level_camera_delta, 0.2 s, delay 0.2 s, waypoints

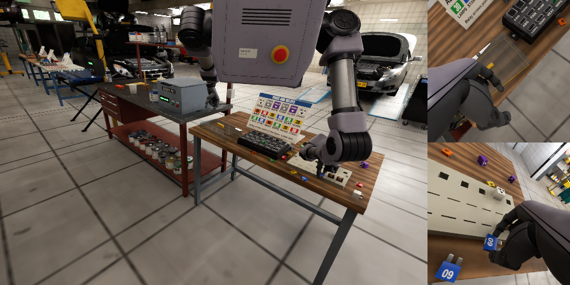R 574 585 832, -1 100 -1, 93 1 36, 12, tips 14 27 124, 22 64 125, 5 44 65, -12 41 58, -27 39 53. L -13 414 1329, -41 82 -40, -72 -56 -40, 24, tips 15 -20 124, 23 -73 125, 5 -44 74, -11 -40 66, -27 -38 59. Base. Camera 631, 2 46 89, 100 -4 0

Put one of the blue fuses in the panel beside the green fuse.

R530495565501468499488t503517496i499484495m500501498r500501498l500501498 L500500500500500500501t501501500i500500500m500500500r500500500l500500500 B500500500
